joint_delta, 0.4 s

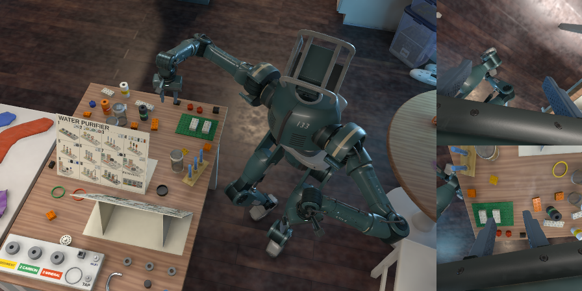R joints 110 87 -84 108 -80 114 -19, 344 -443 324, 1 1 -100, 68 -73 0, 42. L joints 72 68 -56 127 95 -108 -66, 347 277 243, 0 0 -100, 83 -56 0, 110. Torso joints 374. Base. Camera 1007 481 1567, -43 -40 -81, -72 69 4

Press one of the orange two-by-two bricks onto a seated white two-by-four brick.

R500500500501500500501500 B588476630
